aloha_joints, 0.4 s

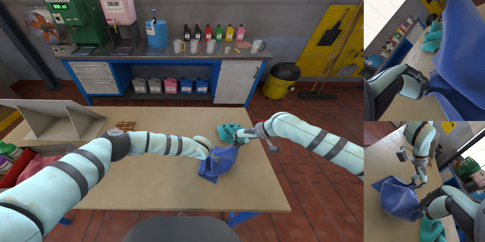R joints 32 67 -41 106 102 -60 -11, 433 -250 988, 0 0 -100, 50 86 0, 0, tips 13 39 103, 18 45 105, 3 43 104. L joints 69 8 -90 73 49 -71 103, 459 -106 888, 0 0 -100, -96 28 0, 0, tips 12 -40 101, 19 -45 104, 4 -48 105. Torso joints 371. Base. Head 0 45. Camera 87 -2 1504, 69 0 -72, 0 -100 0
[1.196, 0.136, -1.566, 1.270, 0.860, -1.234, 1.801, 0.00, 0.012, -0.040, 0.101, 0.019, -0.045, 0.104, 0.004, -0.048, 0.105, 0.556, 1.172, -0.714, 1.854, 1.780, -1.045, -0.190, 0.00, 0.013, 0.039, 0.103, 0.018, 0.045, 0.105, 0.003, 0.043, 0.104, 0.371, 0.000, 0.000, 0.000, 0.001, 0.785]

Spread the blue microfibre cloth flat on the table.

[1.256, 0.246, -1.522, 1.447, 0.969, -1.367, 1.872, 0.00, 0.018, -0.066, 0.084, 0.016, -0.026, 0.093, 0.004, -0.036, 0.099, 0.582, 1.211, -0.717, 1.930, 1.653, -1.025, 0.081, 0.00, 0.018, 0.068, 0.084, 0.016, 0.024, 0.092, 0.004, 0.034, 0.099, 0.372, 0.000, 0.000, 0.000, 0.001, 0.785]
